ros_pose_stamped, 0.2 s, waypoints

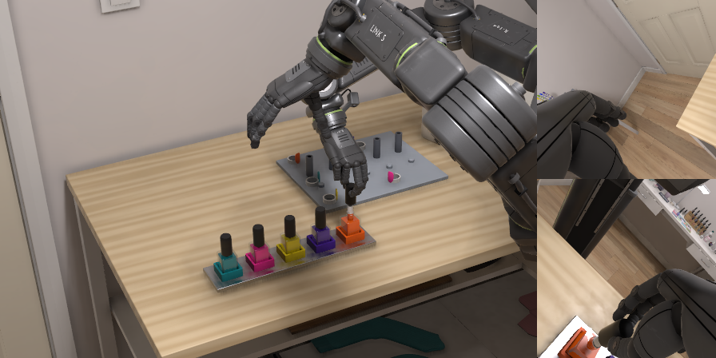R 449 -134 122, 0 0 -100, -77 64 1, 15, tips 12 25 104, 21 51 105, 5 53 104, -8 36 47, -18 35 43. L 433 217 412, 0 0 -100, -93 -38 0, 81, tips 13 10 103, 18 -89 104, 3 -90 105, -11 -90 102, -24 -88 86. Base. Camera 35 1256 993, 33 -80 -51, -93 -36 -4
right_pose: {position: {x: 0.4493, y: -0.1336, z: 0.1215}, orientation: {x: 0.426, y: -0.904, z: -0.003, w: 0.001}}
right_gripper: {position: 0.0147}
right_thumb: {thumb_x: 0.0118, thumb_y: 0.0249, thumb_z: 0.1042}
right_index: {index_x: 0.0206, index_y: 0.0514, index_z: 0.1053}
right_middle: {middle_x: 0.0045, middle_y: 0.0529, middle_z: 0.1045}
right_ring: {ring_x: -0.0082, ring_y: 0.0356, ring_z: 0.0471}
right_little: {little_x: -0.0182, little_y: 0.0346, little_z: 0.0427}
left_pose: {position: {x: 0.4329, y: 0.2166, z: 0.4122}, orientation: {x: -0.831, y: 0.557, z: 0.001, w: 0.000}}
left_gripper: {position: 0.0806}
left_thumb: {thumb_x: 0.0127, thumb_y: 0.0103, thumb_z: 0.1033}
left_index: {index_x: 0.0177, index_y: -0.0890, index_z: 0.1043}
left_middle: {middle_x: 0.0033, middle_y: -0.0895, middle_z: 0.1052}
left_ring: {ring_x: -0.0105, ring_y: -0.0901, ring_z: 0.1021}
left_little: {little_x: -0.0237, little_y: -0.0879, little_z: 0.0857}
base: {forward: 0.0000, left: 0.0000, turn_left: 0.000}

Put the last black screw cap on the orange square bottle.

right_pose: {position: {x: 0.4493, y: -0.1338, z: 0.1118}, orientation: {x: 0.426, y: -0.905, z: -0.002, w: 0.001}}
right_gripper: {position: 0.0001}
right_thumb: {thumb_x: 0.0126, thumb_y: 0.0325, thumb_z: 0.1022}
right_index: {index_x: 0.0198, index_y: 0.0475, index_z: 0.1043}
right_middle: {middle_x: 0.0053, middle_y: 0.0491, middle_z: 0.1036}
right_ring: {ring_x: -0.0084, ring_y: 0.0349, ring_z: 0.0477}
right_little: {little_x: -0.0177, little_y: 0.0341, little_z: 0.0432}
left_pose: {position: {x: 0.4328, y: 0.2165, z: 0.4122}, orientation: {x: -0.831, y: 0.557, z: 0.001, w: 0.000}}
